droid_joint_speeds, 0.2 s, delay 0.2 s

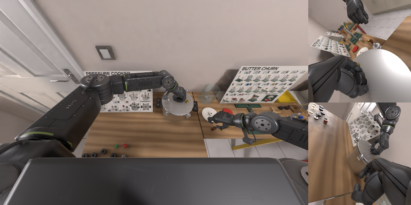R joints 61 102 -99 131 88 -24 -30, 307 -316 173, -1 0 -100, 65 76 0, 8, tips 15 25 91, 14 54 92, 5 36 62, -8 33 55, -18 33 50. L joints 72 5 -95 74 90 -44 -34, 474 -153 156, 8 -1 -100, 10 99 0, 19, tips 13 -21 104, 19 -52 105, 5 -52 105, -9 -36 47, -18 -35 43. Torso joints 889. Base. Head 0 58. Camera 123 -3 694, 53 0 -85, 0 -100 0

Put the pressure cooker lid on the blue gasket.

[0.00, 0.00, 0.00, 0.00, 0.00, 0.00, 0.00, 0.90, 0.000, 0.000, 0.000, 0.000, 0.000, 0.000, 0.000, 0.000, 0.000, 0.000, 0.000, 0.000, 0.000, 0.000, 0.000, 0.00, 0.00, 0.00, 0.00, 0.00, 0.00, 0.00, 0.65, 0.000, 0.016, 0.001, 0.001, -0.028, 0.000, 0.000, -0.022, 0.001, 0.000, 0.000, 0.000, 0.000, 0.000, 0.000, 0.000, 0.000, 0.000, 0.00, 0.00, 0.00]
